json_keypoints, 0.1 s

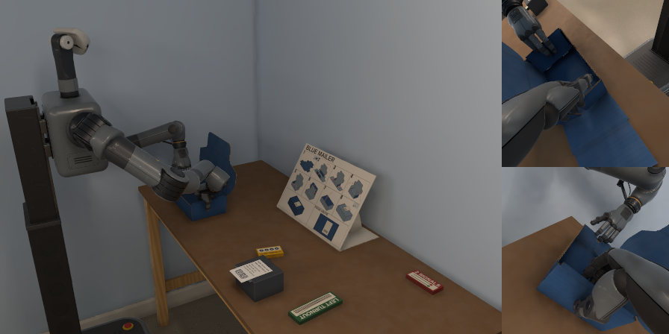R 499 -34 852, 5 19 -98, -2 98 19, 30, tips 17 24 123, 26 70 124, 6 70 124, -13 41 63. L 484 255 877, -4 33 -94, -4 94 33, 0, tips 67 -95 79, 27 -81 105, 6 -85 111, -16 -78 105. Base. Camera -112 -1750 1759, 40 83 -38, 90 -44 -2
{"right": {"points": [493.4, -57.1, 969.2, 499.6, -58.7, 846.8, 498.6, -9.8, 856.2], "thumb": [17.0, 24.0, 122.8], "index": [25.7, 70.2, 124.0], "middle": [5.6, 70.4, 123.7], "ring": [-13.3, 41.3, 62.9]}, "left": {"points": [487.9, 215.1, 990.1, 483.2, 264.4, 880.4, 484.0, 245.6, 873.7], "thumb": [67.0, -95.5, 79.1], "index": [27.3, -81.3, 105.0], "middle": [5.6, -84.9, 111.0], "ring": [-15.7, -77.9, 105.3]}, "base": [0.0, 0.0, 0.000]}

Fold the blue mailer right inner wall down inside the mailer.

{"right": {"points": [495.0, -59.6, 966.0, 499.7, -52.3, 845.2, 499.2, -20.0, 851.6], "thumb": [18.0, 32.5, 121.8], "index": [25.7, 66.7, 124.0], "middle": [5.6, 66.9, 123.7], "ring": [-13.3, 40.3, 63.2]}, "left": {"points": [488.8, 213.9, 985.2, 483.3, 264.7, 876.1, 484.1, 245.9, 869.2], "thumb": [66.5, -95.9, 78.8], "index": [27.2, -83.0, 105.3], "middle": [5.6, -85.0, 111.0], "ring": [-15.7, -80.7, 106.9]}}
